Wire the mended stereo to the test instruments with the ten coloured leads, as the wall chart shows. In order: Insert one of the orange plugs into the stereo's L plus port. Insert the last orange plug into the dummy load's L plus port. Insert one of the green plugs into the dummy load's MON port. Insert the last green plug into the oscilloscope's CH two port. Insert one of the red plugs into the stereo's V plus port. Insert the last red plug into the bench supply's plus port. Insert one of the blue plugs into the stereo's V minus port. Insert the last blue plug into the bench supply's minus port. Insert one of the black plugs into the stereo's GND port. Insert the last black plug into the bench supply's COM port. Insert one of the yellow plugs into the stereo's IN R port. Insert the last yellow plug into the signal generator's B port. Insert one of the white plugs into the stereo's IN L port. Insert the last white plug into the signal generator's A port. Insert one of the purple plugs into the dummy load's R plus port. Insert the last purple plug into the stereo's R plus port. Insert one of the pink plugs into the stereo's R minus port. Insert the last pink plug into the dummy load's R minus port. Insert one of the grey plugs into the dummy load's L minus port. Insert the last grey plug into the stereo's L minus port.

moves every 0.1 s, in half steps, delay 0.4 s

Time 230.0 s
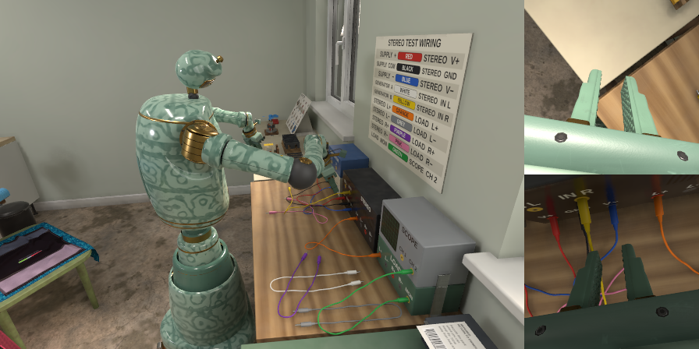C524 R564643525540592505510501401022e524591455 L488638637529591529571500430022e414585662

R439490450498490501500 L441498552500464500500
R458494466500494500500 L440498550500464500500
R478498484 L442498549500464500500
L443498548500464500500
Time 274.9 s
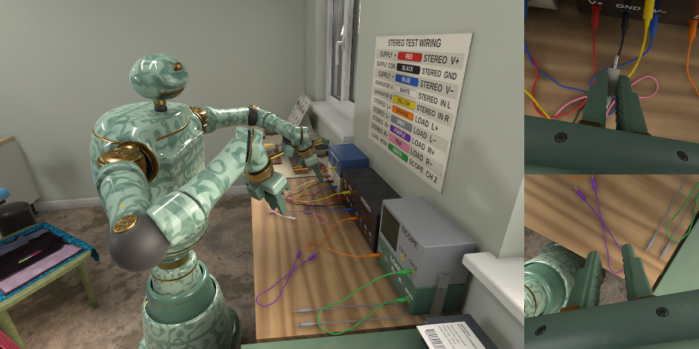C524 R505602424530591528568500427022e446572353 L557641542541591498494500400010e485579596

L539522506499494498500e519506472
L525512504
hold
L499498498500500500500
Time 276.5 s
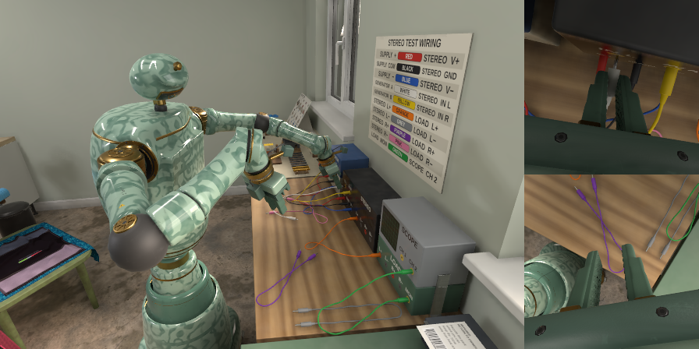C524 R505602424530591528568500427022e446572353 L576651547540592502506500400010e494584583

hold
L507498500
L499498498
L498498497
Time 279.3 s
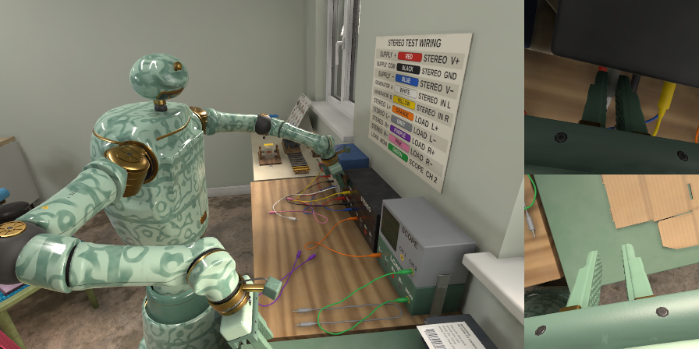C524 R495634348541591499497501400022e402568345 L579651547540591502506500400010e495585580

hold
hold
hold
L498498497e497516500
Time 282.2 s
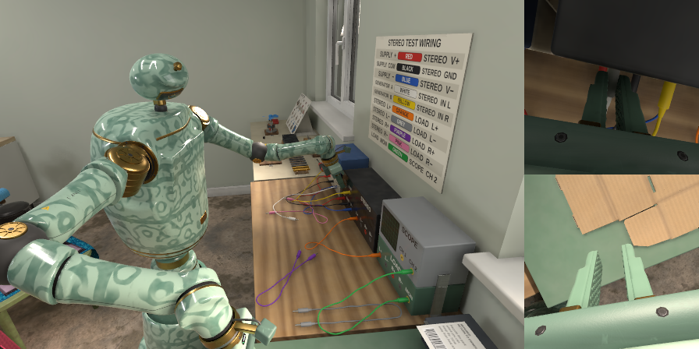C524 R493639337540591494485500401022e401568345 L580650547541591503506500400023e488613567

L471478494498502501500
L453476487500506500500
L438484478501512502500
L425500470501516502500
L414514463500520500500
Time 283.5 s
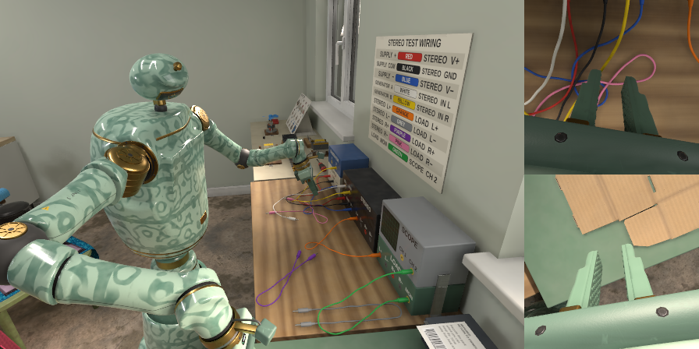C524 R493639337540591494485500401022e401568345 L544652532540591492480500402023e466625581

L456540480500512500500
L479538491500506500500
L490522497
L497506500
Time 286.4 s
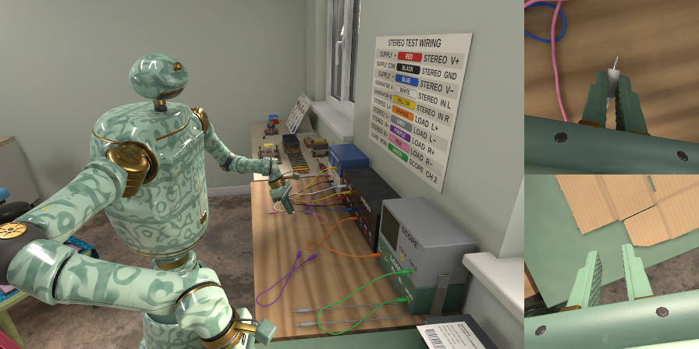C524 R493639336540591494485500401022e401568345 L521665525538591484460500408010e452629586

L541434579500486500500
L548452588500484500500
L551472596500484500500e501470526
L552488600500482500500e497482517
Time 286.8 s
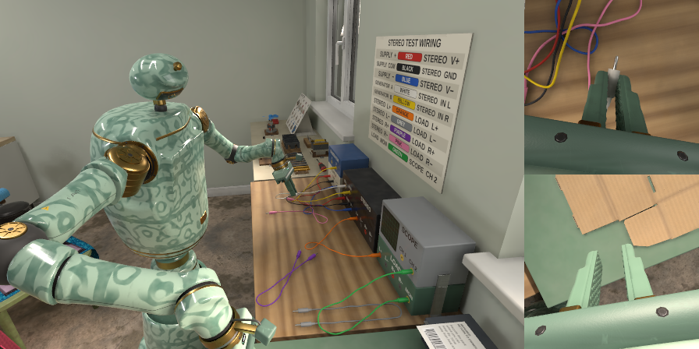C524 R493639337540591494485500401022e401568345 L526647534538591486466500406010e458622592

L553496602502482499500e500486510
L553498602502482499500e505486507
L553500602502482499500e510490500
L555502601502482499500e517492496
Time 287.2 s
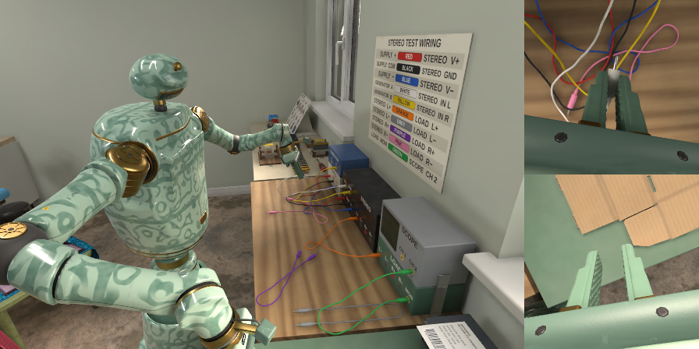C524 R493639337540591494485500401022e401568345 L537639554539591490477499403010e460613599

L555508601502482499500e523494491
L554514599502482499500e528496487
L552522593502482499500e535496480
L550526580502486499500e543494477
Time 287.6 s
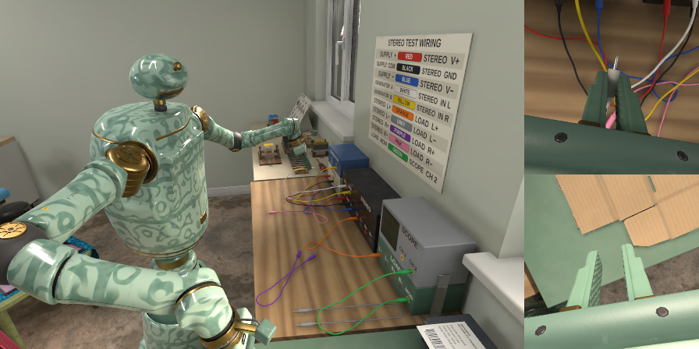C524 R493639337540591494485500401022e401568345 L549638576540591495490499401010e461610601

L546522551503490500500
L539518524
L525508507
hold
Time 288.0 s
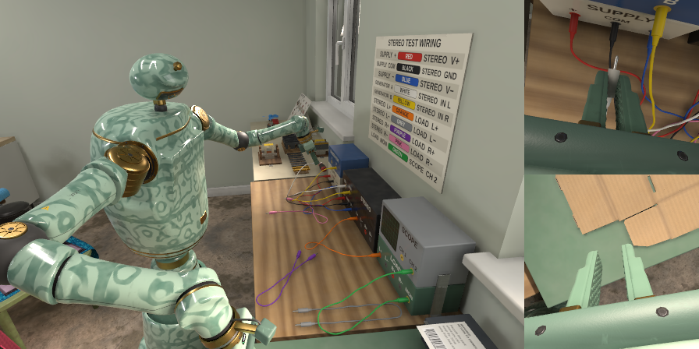C524 R493639337540591494485500401022e401568345 L561642596540591500503499400010e467608598

hold
hold
L514500512
L527498520
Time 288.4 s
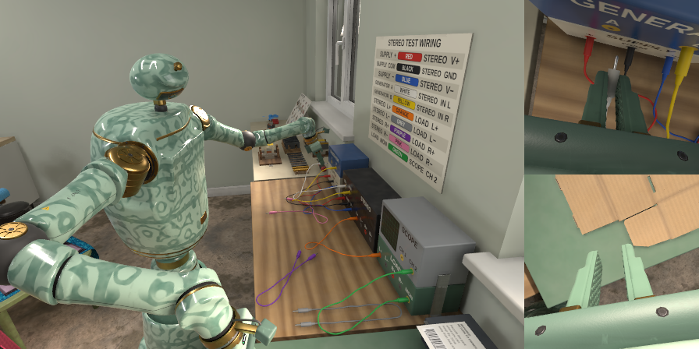C524 R493639336540591494485500401022e401568345 L568645601540592502506500400010e475607593

L528498515
L522498504
L518498502
L520500500
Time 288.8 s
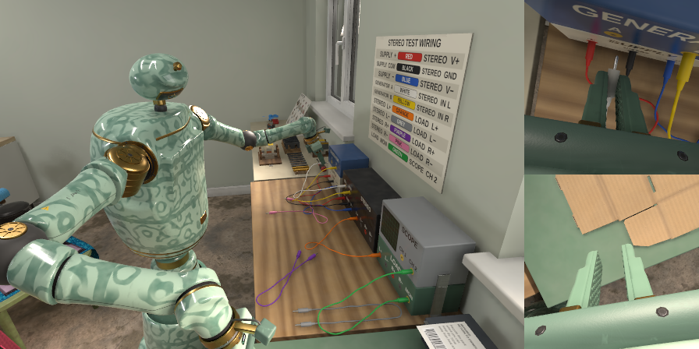C524 R493639336540591494485500401022e401568345 L570645603540592502506500400010e476606592

L529500499
L533500498499502498500
L529500499
L522500499499500496500
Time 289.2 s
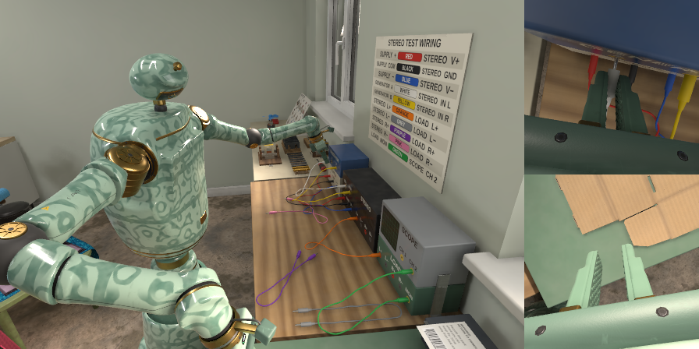C524 R493639337540591494485500401022e401568345 L575644605540592503506500400010e482603589

hold
hold
L508500497
L498500497
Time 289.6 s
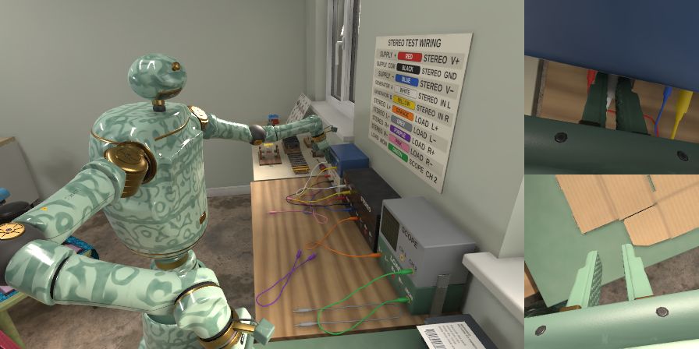C524 R493639336541591494485500401022e402568345 L578644605538592502505500400010e487599585

hold
hold
L499498496
hold
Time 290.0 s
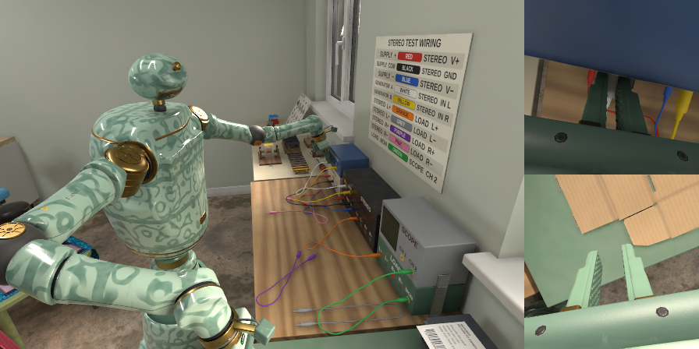C524 R493639337540591494485500401022e401568345 L578644605539592502505500400010e487599585

hold
hold
hold
hold
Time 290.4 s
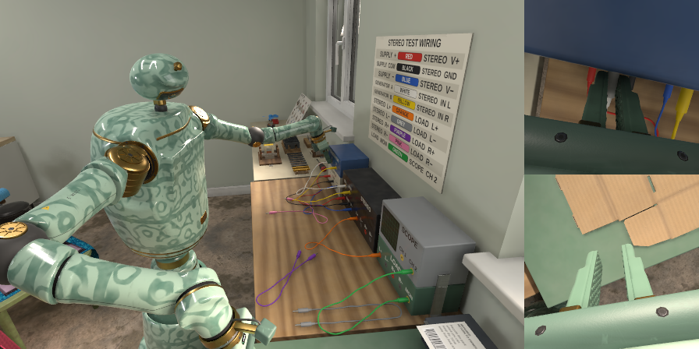C524 R493639337540591494485500401022e401568345 L577645605540592503505500400010e485601587

hold
Re497510500 Le502502499
R498500501
hold
Re498508501 Le497502500
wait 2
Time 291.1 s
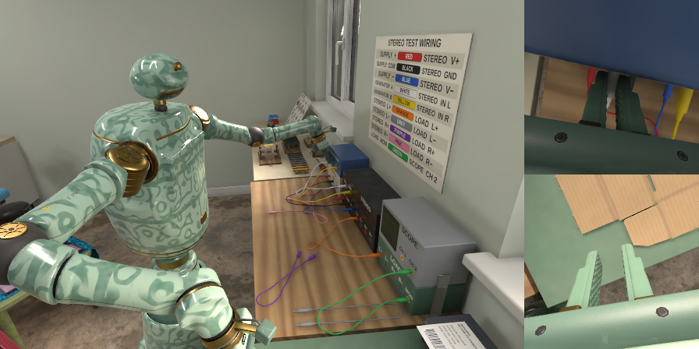C524 R493640337540591494485500401022e401569345 L577645605540591502506500400010e485601586

R497502500e498508501 Le498500501
Re500510503
R500498500
Re498510501 Le498500501
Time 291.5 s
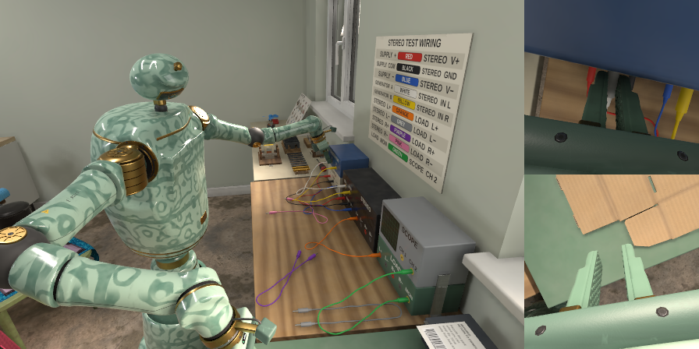C524 R493639337540591494485500401022e401570345 L577645605540591503506500400010e485601586

R498500501
R501498502e500510503
Re498514501
hold
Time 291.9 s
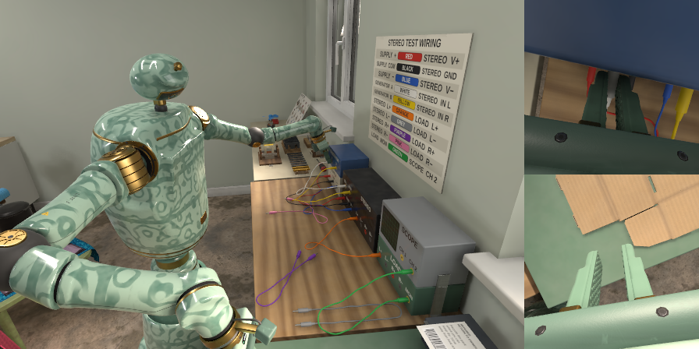C524 R493639337540591494485500401022e400572345 L577645605540591503506500400010e485601587

Re500506503
hold
hold
hold
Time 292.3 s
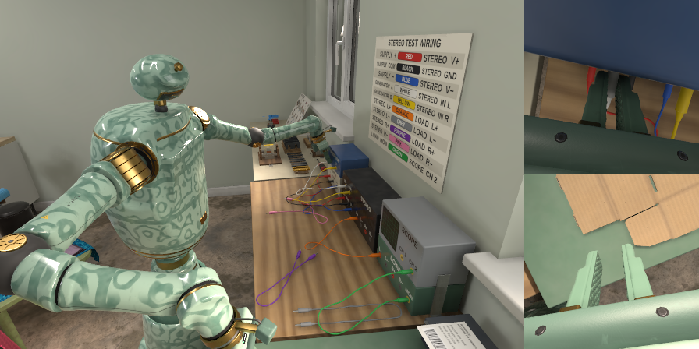C524 R493639337540591494485500401022e400574345 L577645605540591502506500400010e485602587

R500500500
L499498498500500500500
hold
hold
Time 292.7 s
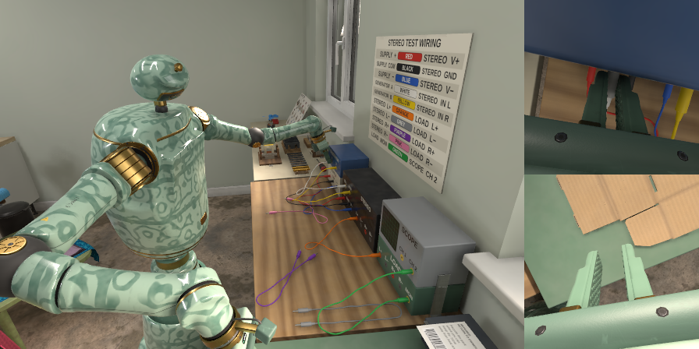C524 R493639337540591494485500401022e400575346 L577645605540591502506500400010e485602587

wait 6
R494498516502494499500 L500498500500500500513
R488498535502486499500
R481498556500478500500e481502501
R476498573500470500500e480496502 L496498501
R475500582500466500500 L486486498
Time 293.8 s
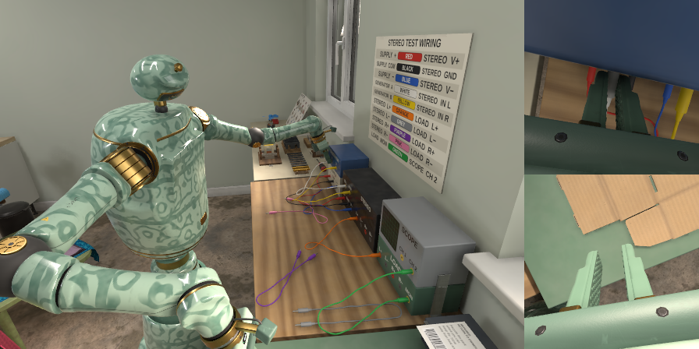C524 R493639337540591494485500401022e400574345 L577645605540591503506500400010e485602587

R475498582500466500500 L474472494500502500500
R476498573500468500500 L457468491500504500500
R480500558500470500500 L441474486500506500500
R488500535503476500500 L424486480500510500500
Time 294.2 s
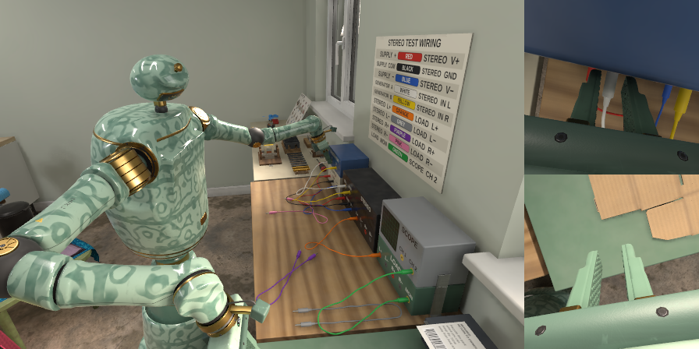C524 R490639348541591500501500400022e396575346 L577644605540591503506500400023e485602587

R494498516503484500500 L411494475498514501500
R498498504500492500500 L405498470498514501500
L403500468498514501500
R500500500 L405500470498514501500
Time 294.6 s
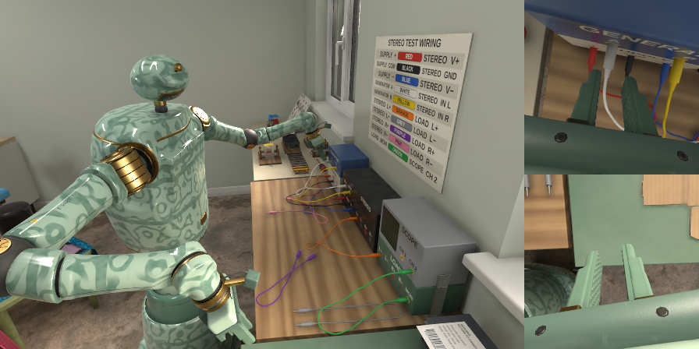C524 R485639363540591509525499403022e392576347 L569639603541591502503501400023e476605594

L413500471498514501500e421496530
L432502477498512501500
L455502485498508501500
L478500494
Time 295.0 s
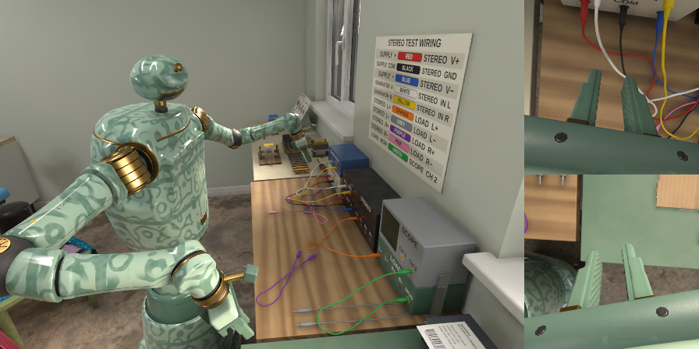C524 R484639365539591513532500405022e392576347 L549638597541591498494501400023e456607605

L492500499
hold
hold
B500501501
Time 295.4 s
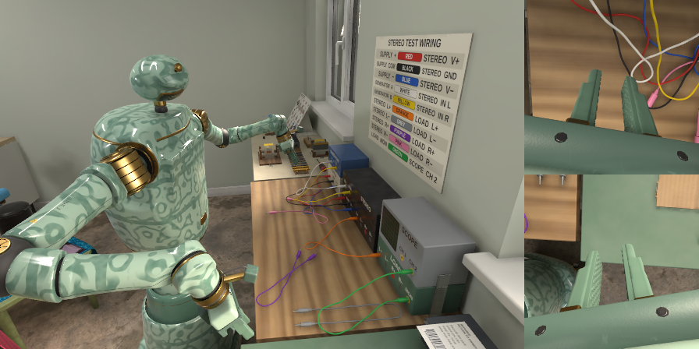C524 R484639365539591513532500405022e393576347 L534639592541591494485500401023e443607610

B503506509
B507516523
B512527539
B516536553
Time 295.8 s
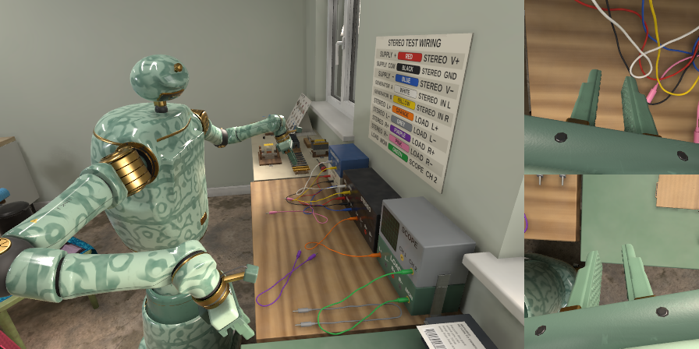C524 R485639366539591513532500405022e393576347 L533639592540591494485500401023e442607610

B519543563
B520546567
B519547567
B518544564
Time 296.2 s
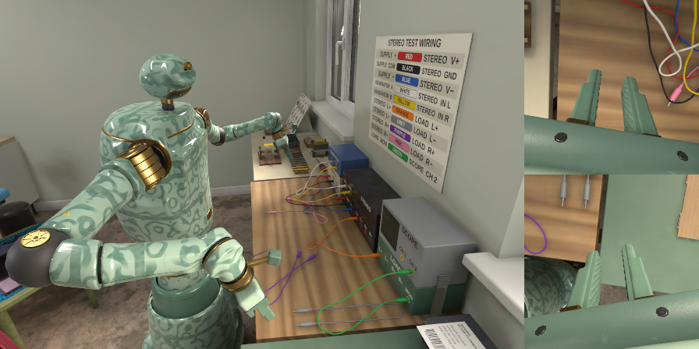C524 R499639380538591516540500408022e405576352 L528638610541591498494500400023e438607618

B516537555
B513528542
B508518527
hold
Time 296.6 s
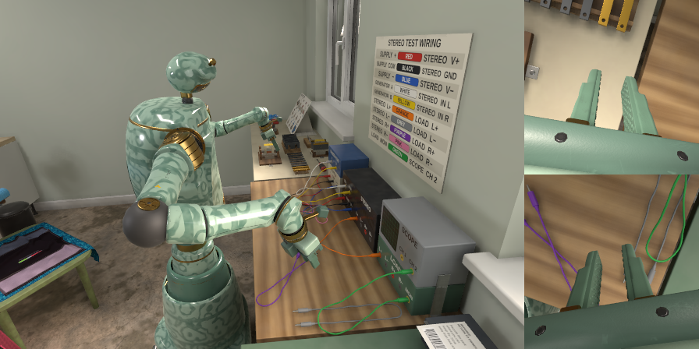C524 R529639421533591523557500418022e442576374 L512639652540591505514500401023e422607641

hold
hold
hold
hold
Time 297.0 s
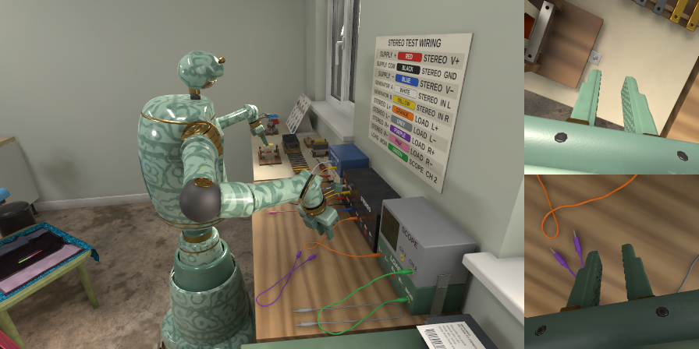C524 R541639446530592526566500425022e463576392 L499639673540591509524499403023e408607654

hold
hold
hold
hold
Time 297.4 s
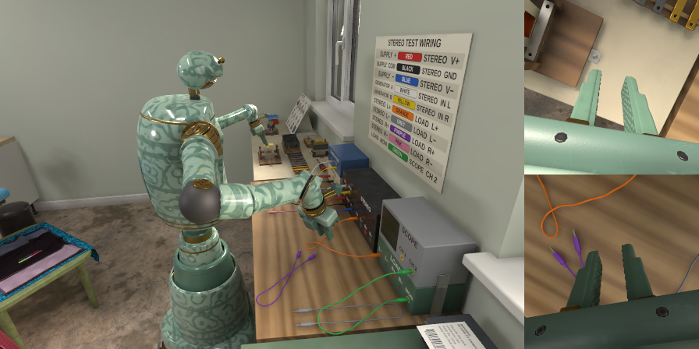C524 R541639445531591527566500425022e463576392 L499639672540591510524500403023e408607654

hold
hold
Re497516502
Re494526502
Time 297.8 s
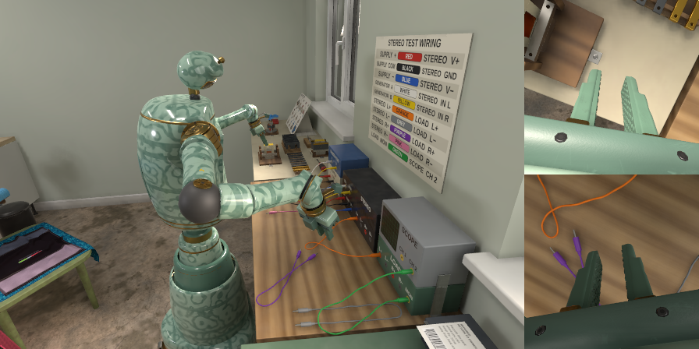C524 R541639445531591527566500425022e463576392 L499639672540591510524500403023e408607654

Re491528501
R498500501e492530503
Re493534505
Re495536506
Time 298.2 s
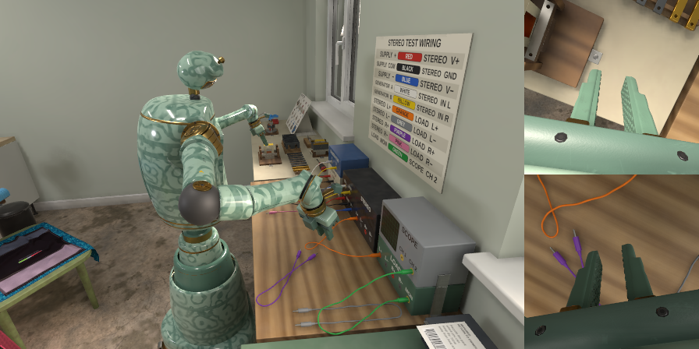C524 R541639444531591527566500425022e463577392 L499639672540591510524500403023e408607654

R498500501e496536508
R498500501e493526505
Re500510503
hold
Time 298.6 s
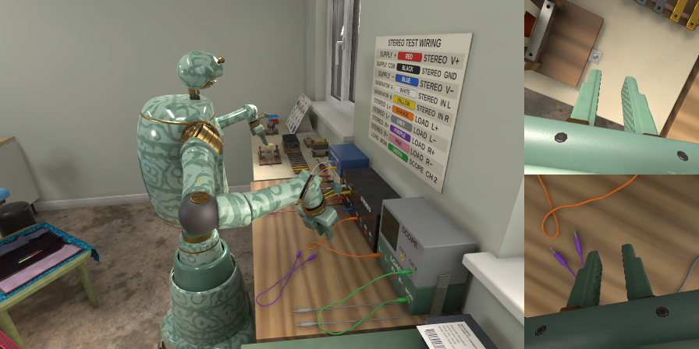C524 R541639444531591526566500425022e461584393 L499639672540591510524500403023e408607654

hold
R495512511e505484497
R490526524e513466493
R482544540e528448495
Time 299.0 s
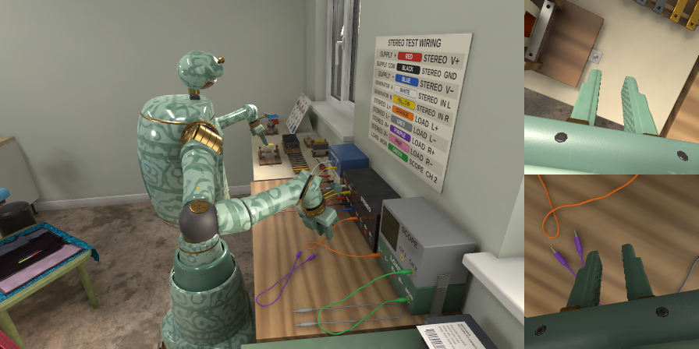C524 R541639444531591526566500425022e461589394 L499639672540591510524500403023e408607654

R477556551e546438499
R472564557500500500500e565440508
R470566558e579454517
R476566549e577472526
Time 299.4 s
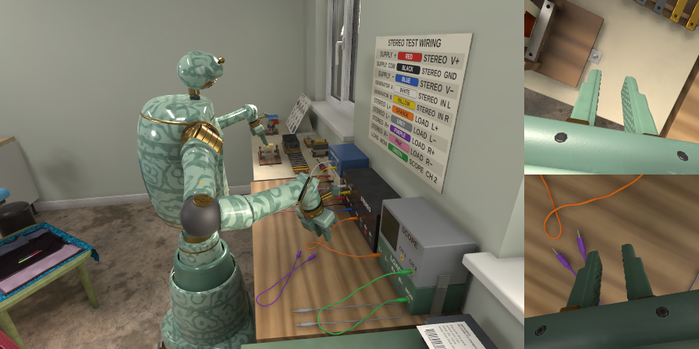C524 R540643448531591526566499425022e462585393 L499639672540591510524500403023e408607654

R481562536e564494528
R488550521e544506520
R493536510e527508513
R498520501e512506506
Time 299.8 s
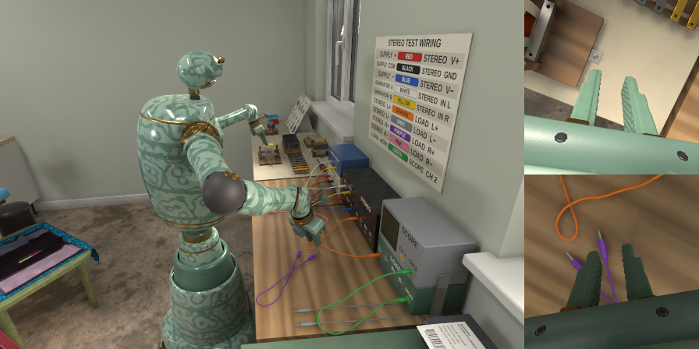C524 R534657460531591526566499425022e475573395 L499639672540591510524500403023e408607654

Re500504500
hold
hold
R503514500500498500500
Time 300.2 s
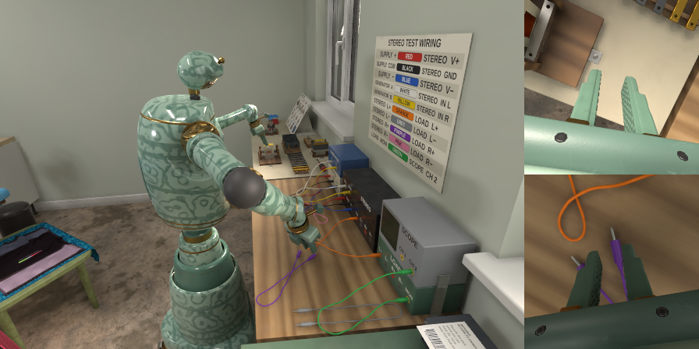C524 R532667464531591527566500425022e486573399 L499639672540591510524500403023e408607654

R504530499500496500500e518512512
R503534498e515518511
R499530498e510516507
R500516500500500500500e505510504
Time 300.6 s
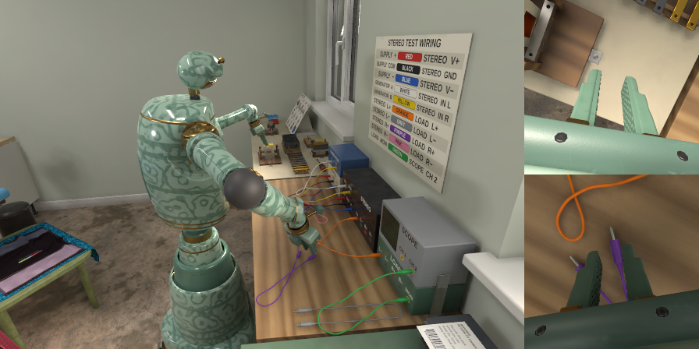C524 R532668464531591527566500425022e486573400 L499639672540591510524500403023e408607654

Re500504500
hold
hold
hold
